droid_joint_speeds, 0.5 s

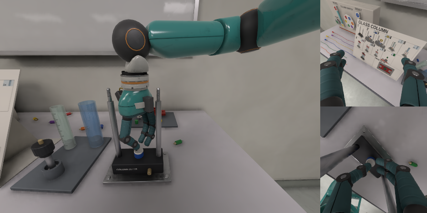R joints 75 62 -69 118 79 -84 150, 399 -179 863, 0 0 -100, 20 -98 0, 10, tips 0 -14 145, 12 13 147, -12 14 147. L joints 52 77 -22 119 53 -64 134, 582 292 1103, 83 -14 -53, -17 -98 -1, 126, tips 0 75 145, 12 -74 147, -12 -74 147. Torso joints 469. Base. Head -41 21. Camera 178 -61 1059, 71 -61 -36, -65 -76 0

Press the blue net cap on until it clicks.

[-0.01, -0.01, -0.01, -0.01, -0.01, 0.01, 0.00, 1.00, 0.000, 0.025, -0.012, 0.000, -0.020, -0.009, 0.000, -0.018, -0.009, 0.00, 0.00, 0.00, 0.00, 0.00, 0.00, 0.00, 0.00, 0.000, 0.000, 0.000, 0.000, 0.000, 0.000, 0.000, 0.000, 0.000, 0.000, 0.000, 0.000, 0.000, 0.00, 0.00]
